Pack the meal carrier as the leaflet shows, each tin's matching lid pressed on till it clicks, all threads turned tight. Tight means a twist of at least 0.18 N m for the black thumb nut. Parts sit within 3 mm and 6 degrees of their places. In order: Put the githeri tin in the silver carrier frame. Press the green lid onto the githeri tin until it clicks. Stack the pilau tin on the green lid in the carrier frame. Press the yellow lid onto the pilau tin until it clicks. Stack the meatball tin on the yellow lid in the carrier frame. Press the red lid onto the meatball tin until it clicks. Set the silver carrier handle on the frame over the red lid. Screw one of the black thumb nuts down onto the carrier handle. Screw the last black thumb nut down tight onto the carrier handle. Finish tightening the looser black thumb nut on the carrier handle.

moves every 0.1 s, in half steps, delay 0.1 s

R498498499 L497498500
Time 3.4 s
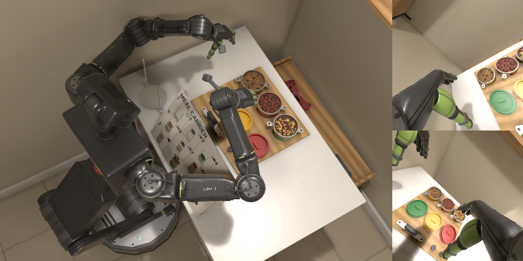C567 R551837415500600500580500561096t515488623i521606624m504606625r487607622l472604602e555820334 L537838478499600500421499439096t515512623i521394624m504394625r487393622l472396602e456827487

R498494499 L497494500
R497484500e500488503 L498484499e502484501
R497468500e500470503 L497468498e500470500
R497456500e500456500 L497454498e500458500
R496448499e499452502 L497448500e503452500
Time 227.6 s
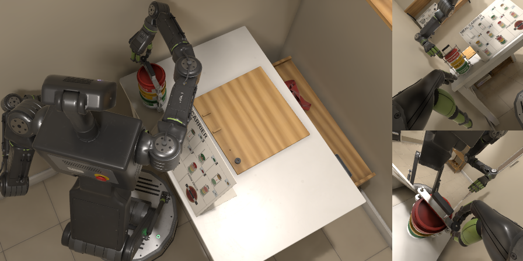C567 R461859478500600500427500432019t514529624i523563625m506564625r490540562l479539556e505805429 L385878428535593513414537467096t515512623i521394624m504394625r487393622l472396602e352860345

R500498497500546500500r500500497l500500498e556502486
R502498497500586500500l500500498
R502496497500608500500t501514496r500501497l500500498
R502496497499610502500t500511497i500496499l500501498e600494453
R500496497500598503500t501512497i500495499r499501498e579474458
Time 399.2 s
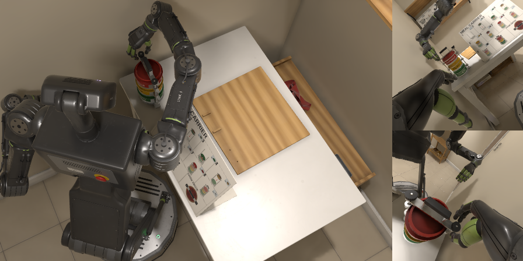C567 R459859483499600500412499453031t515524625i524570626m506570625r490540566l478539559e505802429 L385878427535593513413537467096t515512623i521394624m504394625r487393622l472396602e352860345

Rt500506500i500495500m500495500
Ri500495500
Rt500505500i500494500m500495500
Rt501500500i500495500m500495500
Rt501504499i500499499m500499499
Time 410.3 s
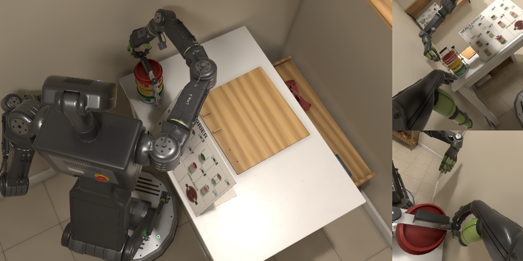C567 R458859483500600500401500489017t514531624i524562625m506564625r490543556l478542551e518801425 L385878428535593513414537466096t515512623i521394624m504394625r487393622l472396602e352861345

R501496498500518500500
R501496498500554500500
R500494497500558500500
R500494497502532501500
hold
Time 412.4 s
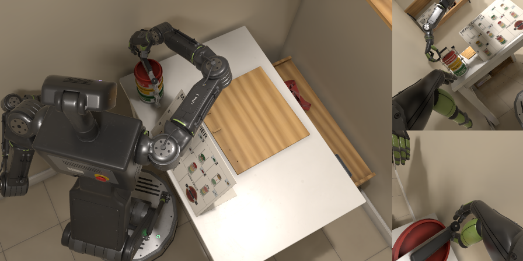C567 R458859484500600500413500550027t514526624i524567625m505569625r490543556l478542551e528790420 L385878428535593513414537466096t515512623i521394624m504394625r487393622l472396602e352860345

Ri500502501m501501500r500497505l501498506
Rr500498506l500499503
Rr499500504
R502498497500496500500r500501503l500500502
R501498498500466500500r500500502e495544507
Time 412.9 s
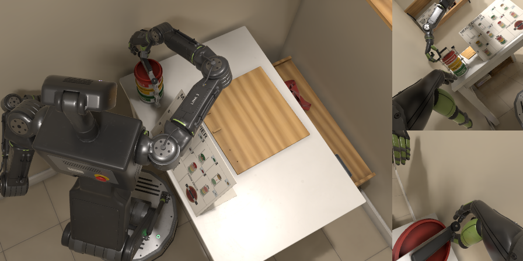C567 R458859483500600500413500549030t514524624i524569626m506570625r490541563l478540556e528790420 L385878427535593513414537466096t515512623i521394624m504394625r487393622l472396602e352860345

R504498498500432500500
R504500498500414500500l500500502
R502496501502412501500i500501500r500500501
R500498500502410501500l501500501
R500498497502414501500l501500501e390506537
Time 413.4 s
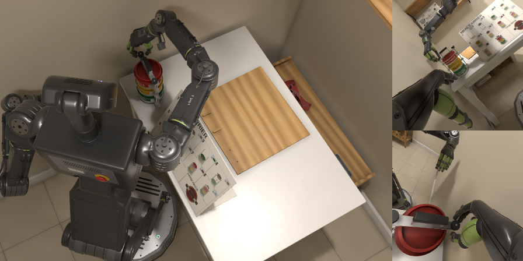C567 R458859484500600500401500486030t514524624i524570626m506570625r490541566l478539559e519802425 L385878428535593513413537467096t515512623i521394624m504394625r487393622l472396602e352861345

R498498496500442500500
R500496497501476498500
hold
hold
hold
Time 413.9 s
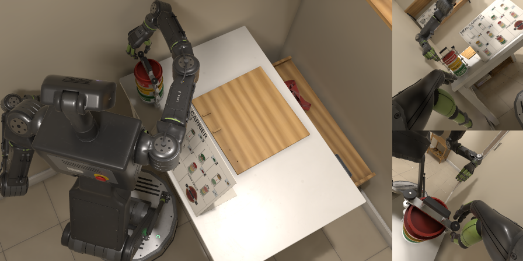C567 R458859484500600500412500453031t514524624i524570626m506570625r490541566l479539560e504803430 L385878427535593513414537466096t515512623i521394624m504394625r487393622l472396602e352860345

hold
Rt501508501i500489500m500490500
Rt501511501i500487500m500488500
R502498497t501511500i500493499
Rt500504499i499495499m500498499
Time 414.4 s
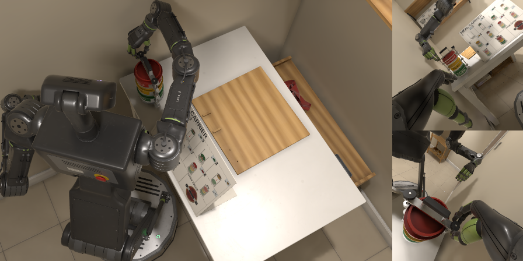C567 R458859484500600500412500453019t515529625i525563627m506563626r490541566l479539560e503803430 L385878427535593513414537466096t515512623i521394624m504394625r487393622l472396602e352860345

Rt502518493i498490496m500492495r500500498l500500498
R502500497t503529487i497484494m499486492r500500497
Rt504532486i497482493m499484492l501500497
Rt505535484i496481493m499483492r500500497
Ri496481492m500482491r500500497l501500498
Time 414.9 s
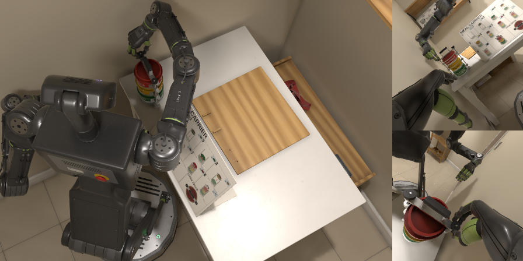C567 R458859484500600500411500453016t514531624i525562626m505563625r490541563l479539557e504803430 L385878428535593513414537466096t515512623i521394624m504394625r487393622l472396602e352860345

Rt506535483i496480492l500500498
Rr500500497l500500498
hold
Rt506535484r500500497l500501498
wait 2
Rt505533485i497481493m500483492r499501498l500501498
hold
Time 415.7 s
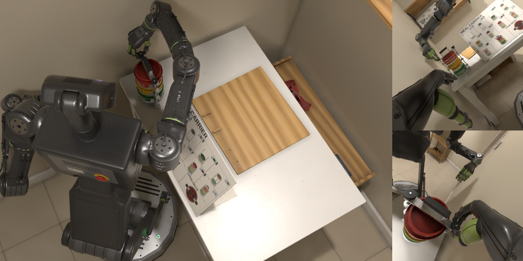C567 R458859484500600500411500453016t514531624i524562626m506563625r490541557l479541552e504803430 L385878428535593513414537466096t515512623i521394624m504394625r487393622l472396602e352860345

R502496497
R503496495t505532486i497482493m499484493r500502499l500501499
hold
hold
R502496497500536500500
R502496497498572499500t505531487e593494473
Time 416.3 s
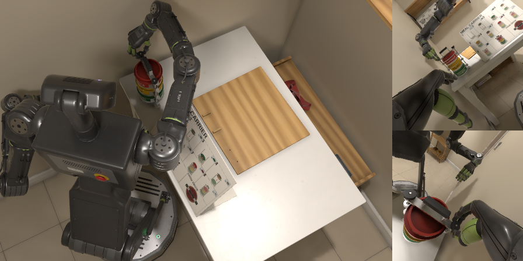C567 R458859484500600500410500456017t514531624i524562626m507563625r490543556l478542551e504803430 L385878428535593513414537466096t515512623i521394624m504394625r487393622l472396602e352860345

R503496495499560502500
hold
hold
Rt507530488i497484494
R500496497500504500500m498484493
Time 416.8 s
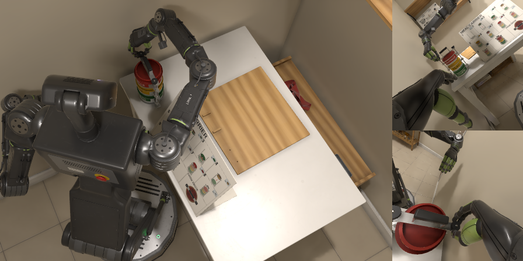C567 R458859484500600500401500488017t513531624i524562626m507563626r490543556l478542551e517802426 L385878428535593513414537466096t515512623i521394624m504394625r487393622l472396602e352860345

R500496497500530500500
R501496496500560500500m499485493e552480478
R501496496500552500500
R501496496500524500500
hold
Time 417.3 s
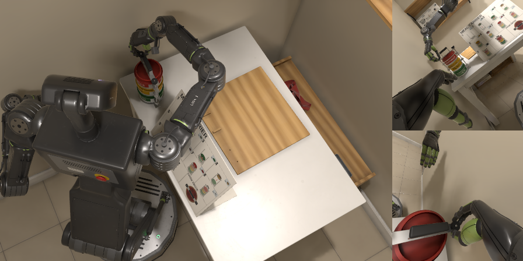C567 R458859484500600500402500519017t514530624i524562626m506562625r490543556l478542551e525799422 L385878427535593513413537467096t515512623i521394624m504394625r487393622l472396602e352860345

hold
R500498497500534500500
R500498497500564500500e525448486
R501496496502550501500t506531487
R501496496500520500500
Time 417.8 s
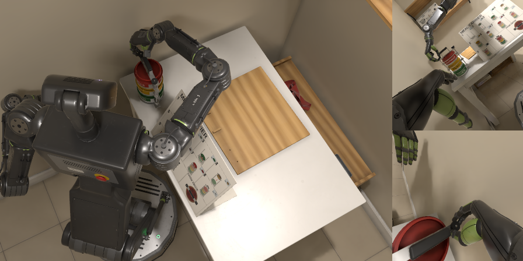C567 R458859484500600500411500547017t514530624i524562626m506562625r490543556l478542551e529794420 L385878427535593513413537467096t515512623i521394624m504394625r487393622l472396602e352860345

hold
R501498498500500500500t507532487i497483494
hold
hold
Rt505526490i496487495m499488494
